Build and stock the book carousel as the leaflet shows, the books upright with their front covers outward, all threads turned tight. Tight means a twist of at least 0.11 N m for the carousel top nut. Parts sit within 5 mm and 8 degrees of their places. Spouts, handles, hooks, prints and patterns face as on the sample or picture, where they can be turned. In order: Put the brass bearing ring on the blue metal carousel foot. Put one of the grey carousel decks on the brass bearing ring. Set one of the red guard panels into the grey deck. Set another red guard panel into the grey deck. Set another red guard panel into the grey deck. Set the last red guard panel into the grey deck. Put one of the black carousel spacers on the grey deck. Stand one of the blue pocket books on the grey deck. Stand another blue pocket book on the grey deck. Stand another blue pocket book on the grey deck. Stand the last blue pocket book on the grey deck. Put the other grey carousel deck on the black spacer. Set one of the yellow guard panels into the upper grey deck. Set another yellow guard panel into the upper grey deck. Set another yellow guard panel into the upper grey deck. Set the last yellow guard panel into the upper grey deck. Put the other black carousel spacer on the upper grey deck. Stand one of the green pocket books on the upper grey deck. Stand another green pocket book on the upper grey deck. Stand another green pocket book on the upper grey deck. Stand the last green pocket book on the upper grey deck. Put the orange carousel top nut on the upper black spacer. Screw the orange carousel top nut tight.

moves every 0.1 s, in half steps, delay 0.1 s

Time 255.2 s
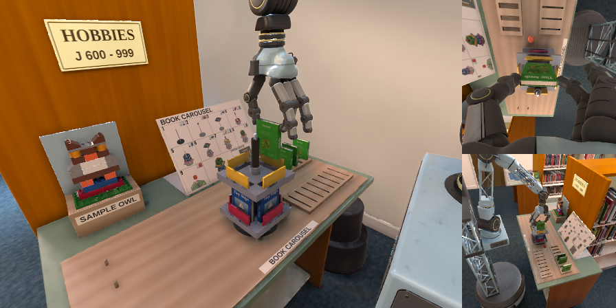C526 R525548396500600501565501424070t500453676i530594676m500545678r470594676e574405320

R498510501
R498510501
R500510500
R500510500
R500510500
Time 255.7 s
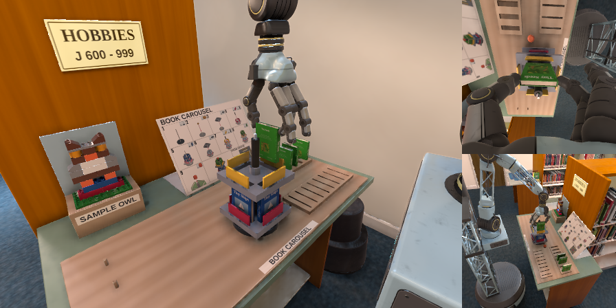C526 R524550396500600500565500424070t500453676i530594676m500545678r470594676e570406320

R500510500
R500510500
R500510500
R500510500
R498512501
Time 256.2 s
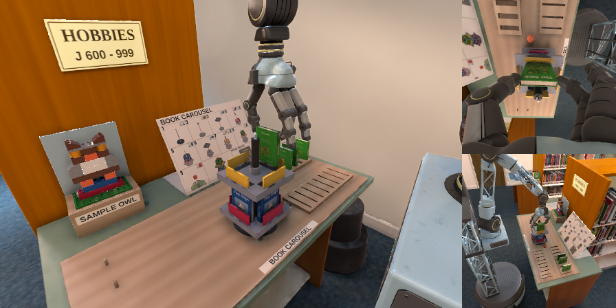C526 R524553396500600500565500424070t500453676i530594676m500545678r470594676e567407321

R498512501
R500510500
R500510500
R500510500
R500510500
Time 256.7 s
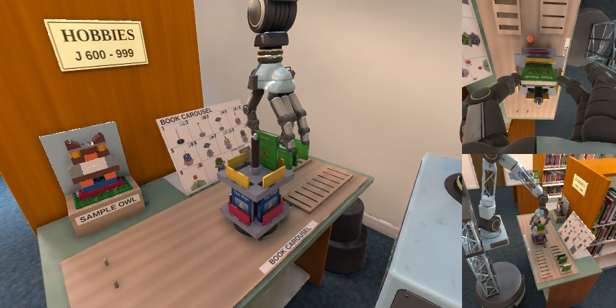C526 R524556396500600500565500424070t500453676i530594676m500545678r470594676e564408321

R500510500
R500500500
R500498500
hold
hold
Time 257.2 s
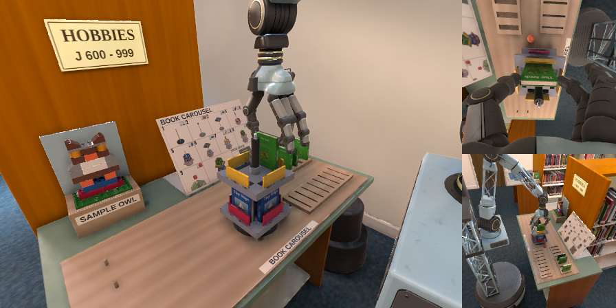C526 R524557396499600500565500424070t500453676i530594676m500546678r470594676e564408321

hold
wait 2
R500496500
R500492500
R502492499498500501500
R503494501496500502500
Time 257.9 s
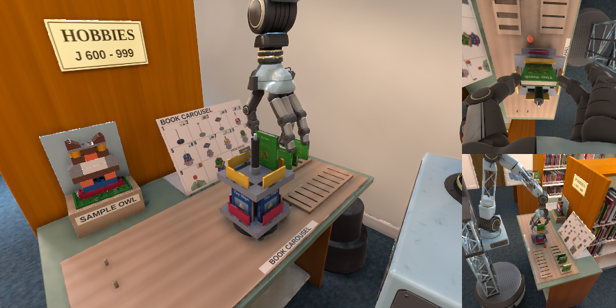C526 R524556396499600500565500424070t500453676i530594676m500546678r470594676e564408321

R502500504
R501506502498500501500
R500510500
R500512500
R500512500
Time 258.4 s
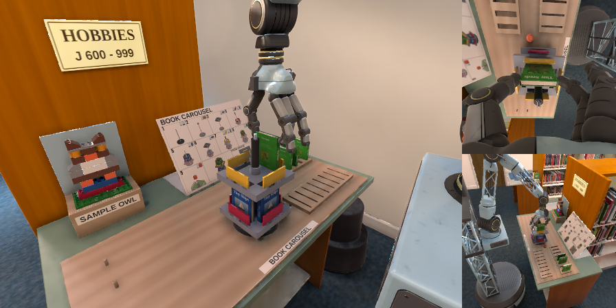C526 R524557397499600498565499424070t500453676i530594676m500546678r470594676e563408322

R500512500
R500510500
R500510500
hold
hold
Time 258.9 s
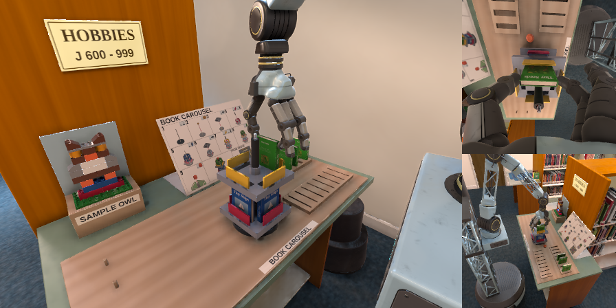C526 R524560397499600498565499424070t500453676i530594676m500546678r470594676e560409323

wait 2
Rt500513498m500480497
Rt500502500m500496500
Rt500499500m500501500
hold
Rt500499500
Rm500500499
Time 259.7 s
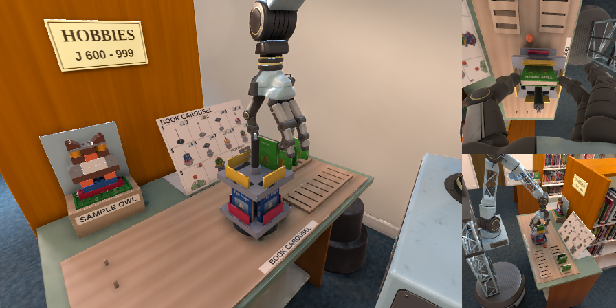C526 R524560397499600498565499424074t500451676i530594676m500548678r470594676e560409323

Rt500495501i500502499m500503500r500502499
Rt500483501i500514493m500512500r500514493
Rt500477500i500517491m500516500r500517491
R501490502t500482500i500520488r500521488
R503472501i500514490m500507500r500517488
R506460510t500499499i500514489m500495500r500513489
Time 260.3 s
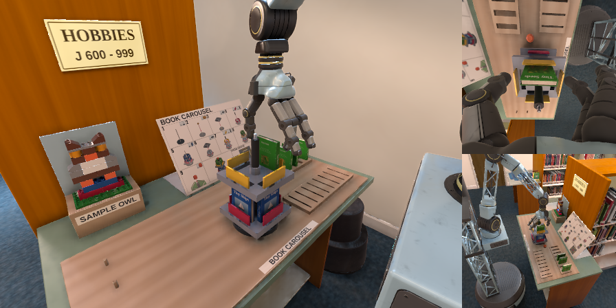C526 R524559397499600498565499424110t500430677i530613666m500563678r470615665e561409323

R517472536t500506499m500494500
R524496564t500509499
R530526578t500510499m500495500
R534542583t500501500m500498500
R538548588502500499500t500503501i500499501m500490500r500504496
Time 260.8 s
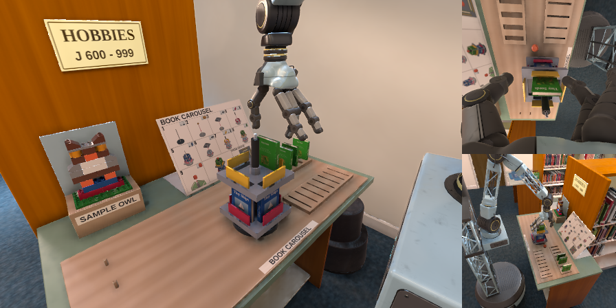C526 R530557410499600498565499424096t500437676i530624657m500557678r470619662e559410327

R540546596t500498500i500501500m500498500r500506495
R540546596t500503500
R539548594503500501500t500505500
R540552592t500506500
R540552592t500507500i500498502m500490500r500499500
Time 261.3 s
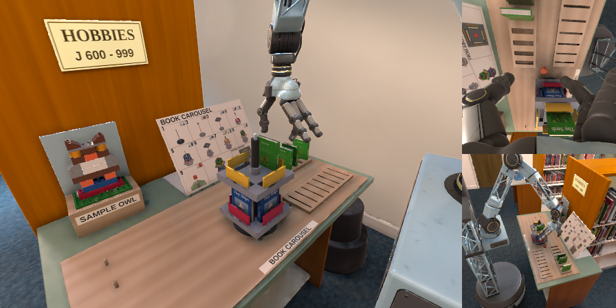C526 R540570434500600498565499424091t500439676i530625657m500554678r470624658e544421347

R539550594504500498500t500501500i500499500m500501500r500500499
R539548594t500501500m500499500r500501499
R538550588i500501498m500505500
R535554579503500501500i500503497m500503500
R522552554i500503497
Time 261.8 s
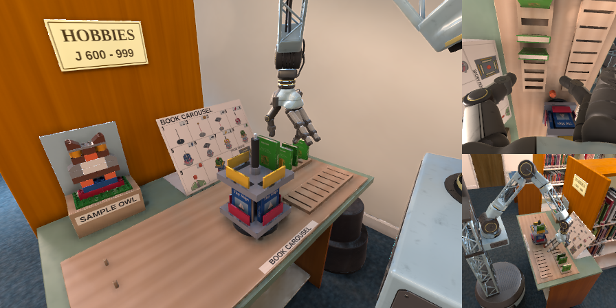C526 R550583457500600499565499424087t500443676i530620661m500553678r470625656e538435370

R509544527
R501526508i500503497
Ri500506495
hold
Ri500505496
